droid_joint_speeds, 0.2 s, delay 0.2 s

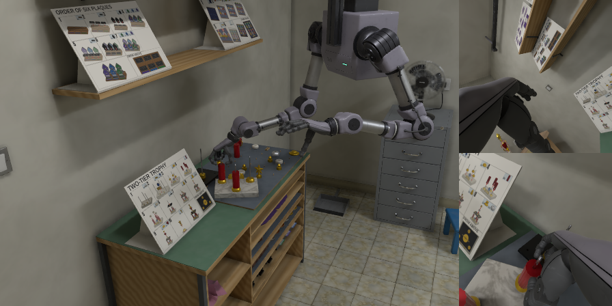R joints 7 0 74 -7 -44 36, 532 -275 126, 9 24 -97, 88 -46 -4, 23, tips 15 20 108, 23 73 110, 5 43 70, -11 40 63, -27 39 55. L joints -30 12 136 0 -20 0, 420 286 427, 76 4 -65, -65 20 -73, 96, tips 15 12 123, 26 -105 124, 5 -106 125, -16 -106 122, -40 -102 103. Torso joints 681. Base. Camera 1013 1563 975, -25 -89 -38, -96 29 -4

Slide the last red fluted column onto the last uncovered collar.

[-0.27, 0.43, 0.49, 0.47, -0.21, -0.07, 0.75, 0.000, 0.000, 0.000, 0.000, 0.000, 0.000, 0.000, -0.001, 0.005, 0.000, 0.000, 0.000, 0.000, 0.000, 0.000, -0.01, -0.01, 0.01, 0.01, 0.00, -0.01, 0.00, 0.000, 0.000, 0.000, 0.000, 0.000, 0.000, 0.000, 0.000, 0.000, 0.000, 0.000, 0.000, 0.000, 0.000, 0.000, 0.000, 0.000, 0.000, 0.00]
